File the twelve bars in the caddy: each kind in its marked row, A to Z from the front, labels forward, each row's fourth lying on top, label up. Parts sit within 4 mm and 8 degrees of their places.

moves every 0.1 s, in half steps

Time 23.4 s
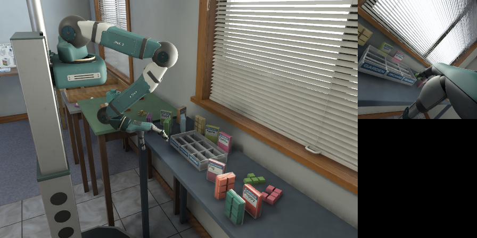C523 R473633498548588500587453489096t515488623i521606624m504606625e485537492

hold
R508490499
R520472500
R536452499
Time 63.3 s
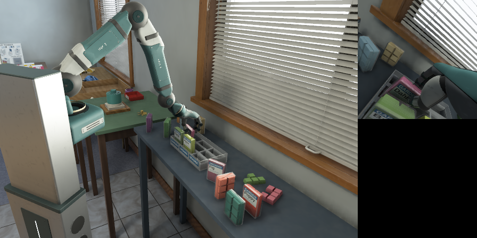C523 R514634534510599512591486538022t515526624i520561625m504564625e457504499

Rt500495500i500505500m500505500
R500500500t500495500i500510500m500507500
Ri501508500m500505500
Rt500499500i501505500
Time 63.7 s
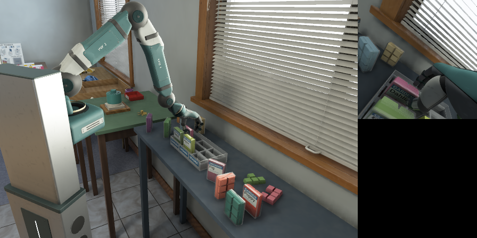C523 R515634534510599512591486538035t515521625i520571625m504571625e457504499

hold
R500496500
R498480502500500502500
R494458505500502504500t500494500i500506500m500506501
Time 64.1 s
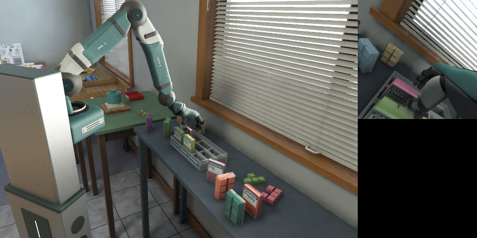C523 R514631534509599512591487538035t515521624i521571625m504571625e456503498

R485440515503506514500i500507500m500507501
R476434528504510526500
R469444537503514534500i500503500m500503500
R465460539503516536500
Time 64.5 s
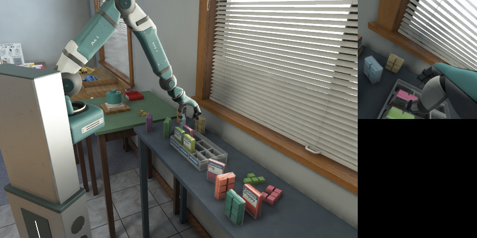C523 R509620539495599514595500532047t515516624i521578625m504578626e447493496

R463474541501518536500
R464482543499518534500
R464490543497518534500
R462494543495520535500
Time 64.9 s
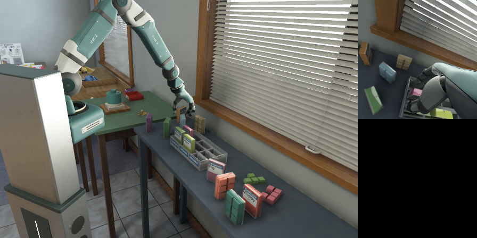C523 R500616549470594516595527517048t515515624i521578625m504579626e443491499

R462498543491520533500
R462504543489520531500
R460508546489522531500
R460512546486522529500
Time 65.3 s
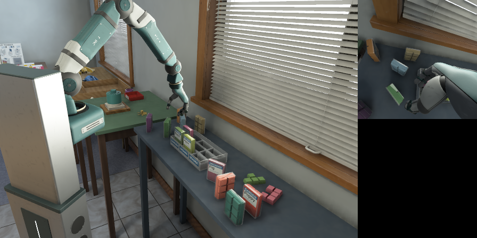C523 R491617558452586515587549499048t515515624i521578625m504579626e443495505

R461520541484522525500
R465528537484518521500
R474530528487514515500
R485528515493508509500
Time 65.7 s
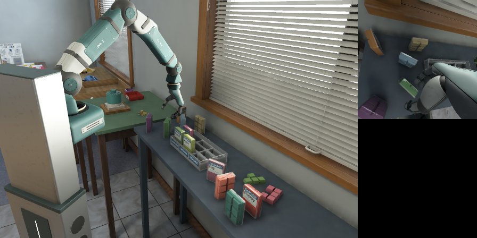C523 R484621564442581513579559485048t515515624i521578625m504579626e445502513

R494518505
hold
hold
hold
R498520500
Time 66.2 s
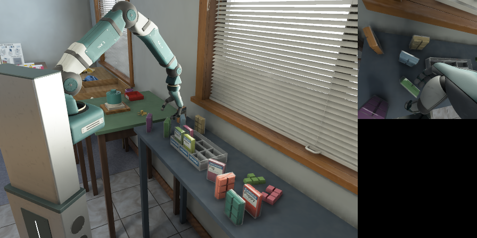C523 R484623565441580513578560483048t515515624i521578625m504579626e445503514

R496540502500502500500
R498554502
R500558502500500500500t500506500i500495500m500494500
R500552500
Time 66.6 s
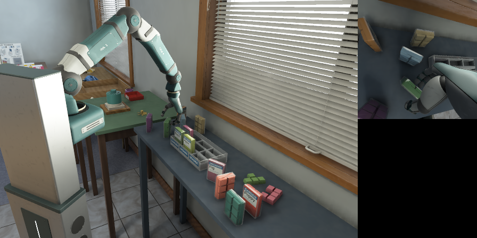C523 R483634565441580513578560482046t515516624i521578625m504578626e448509517

R500540500i500495500
R500522500t500505500i500495500m500494500
Rt500504500i500495500m500494500
Rt500499500i500495500m500498500
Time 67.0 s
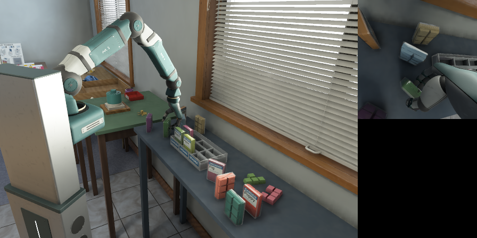C523 R483639565441580513578560483035t515521625i521571625m504571626e450513519

Rt501510498i500495499m500497499
Rt502520495i500489497m500495498
Rt503529491i499485495m500492497
R500502498t502521493i499486496m500492497
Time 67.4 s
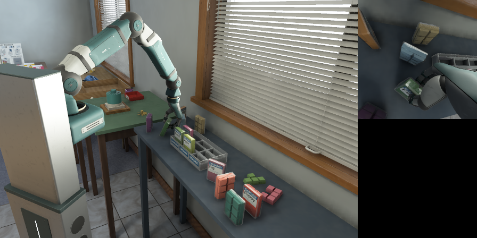C523 R483639565441580513578560483020t516532623i521567625m504568625e450513519

Rt501520493i499482494m501489496
R500500500
hold
R500496500t501521493m500490497
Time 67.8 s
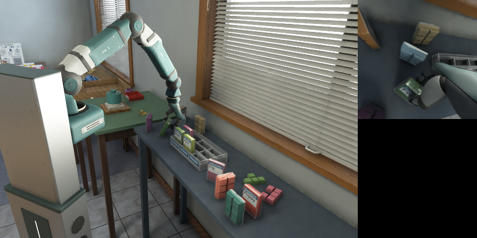C523 R483639565441580513578560483019t516531623i520565624m505566624e450513519

R506478495502496498500
R513456493504492496500
R523430488505488494500
R532410481505484494500
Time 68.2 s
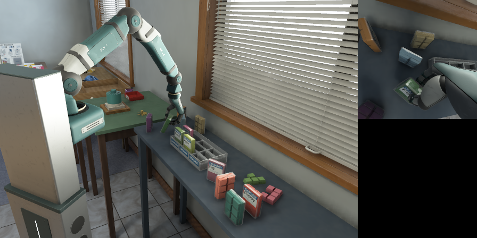C523 R486631564443581512580558488019t516531623i520565624m504566625e448507515

R542402476507478489500
R550404474507472485500
R554422471507468483500
R558440469506468481500
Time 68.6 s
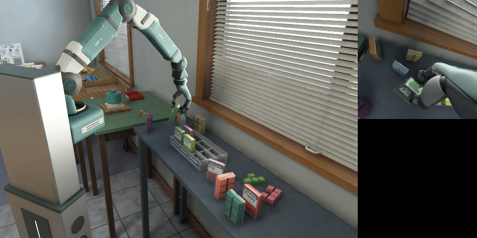C523 R496612558449586506586550507019t516531623i520565624m504566625e445497506

R558462469504468480500
R558478469502468480500
R558490469502466478500
R556498469500468476500
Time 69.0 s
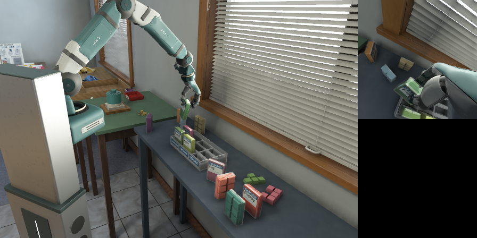C523 R507607552460592499589538526019t516531623i520565624m504566625e446495500

R554512469498468476500
R550530470498470478500
R536554479498480482500
R521574486499488490500t500522492i500484495
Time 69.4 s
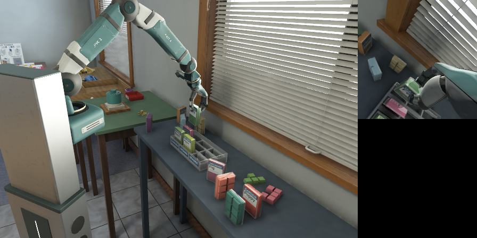C523 R519613545478597491585523546019t516531623i520565624m504566625e450498499

R508568495
R502548498
R500524500
hold
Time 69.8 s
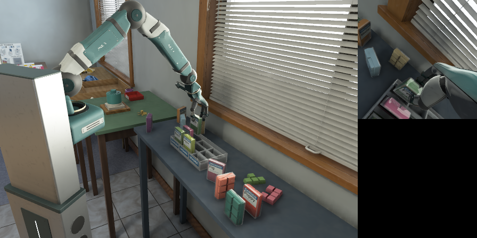C523 R520623545480597490585522548019t515531623i521565625m504566625e455503501

hold
R498500500500500500500
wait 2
R502510496502502498500
R501522494504504496500
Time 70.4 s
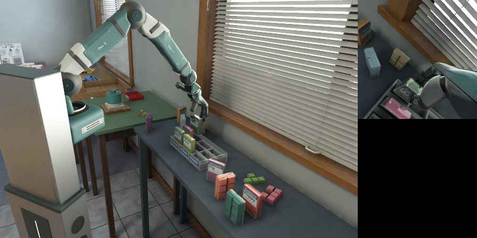C523 R520624545481598490585522548019t515531623i521565625m504566625e455503501

R501526494504504496500
R500520498
R500518498
R500520500
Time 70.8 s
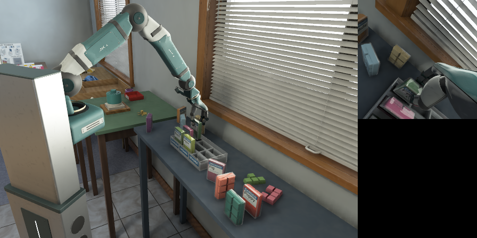C523 R521629544482598492586519547019t515531623i521565625m504566625e457506502

R500522500
R500522500
R500524498m501490495
R500526498t501516495i500488497m500492497
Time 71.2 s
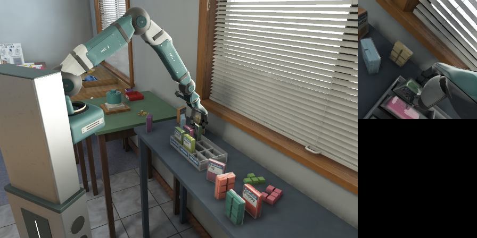C523 R521634544482598492586519547019t515531623i521565625m504566625e459509503

R500516500t500506499i500496499m500497499
R502506502t500499500i500501500m500501500
Rt500497500i500503500m500503500
Rt500496500i500505500m500505500
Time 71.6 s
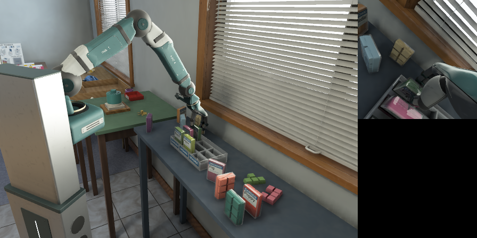C523 R521637544482598492586519547022t515529624i521566625m504567625e460510504

hold
Rt500498500i500501500
hold
R500496500
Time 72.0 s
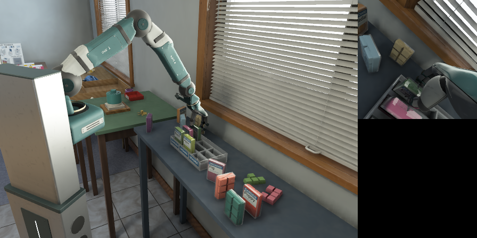C523 R521637544482598492586519547029t515526624i521569625m504571625e460510504

R500478500
R496458500t500493500i500505500m500505500
R485434507502504504500t500489500i500509500m500508500
R469422517503508510500i500509500
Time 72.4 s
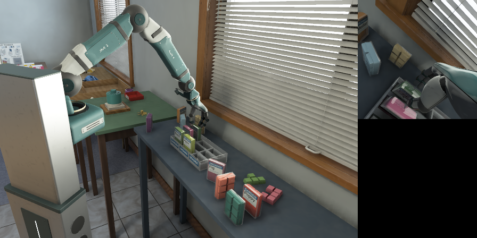C523 R520631544482598493586519547034t515523624i521571625m504573625e456505502

R446430531501514516500
R425446543502518522500t500497501
R414466550498520526500i500501500
R410480552496522526500
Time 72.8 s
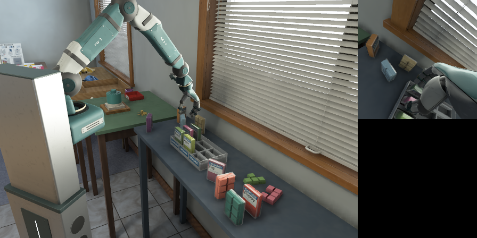C523 R505616552468595497588531536049t515514624i521578625m504579625e447497503

R406490554496522526500
R405494556494522525500
R403500557490522523500
R403504557488522523500
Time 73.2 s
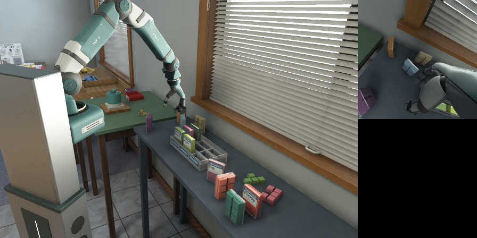C523 R485615564451587500586548520049t515514625i521579625m504579625e440495509

R405510556486520519500
R408516554485520517500
R414522550485518513500
R424528545487516511500
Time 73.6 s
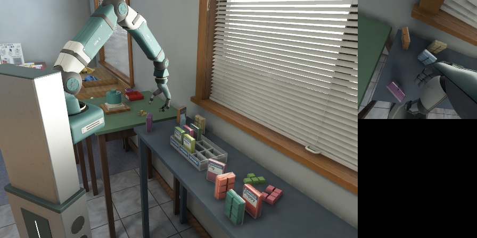C523 R465618575440580499580560502049t515514625i521579625m504579625e435499518

R448530531491510507500
R471528517494506503500
R490518505
R498506500
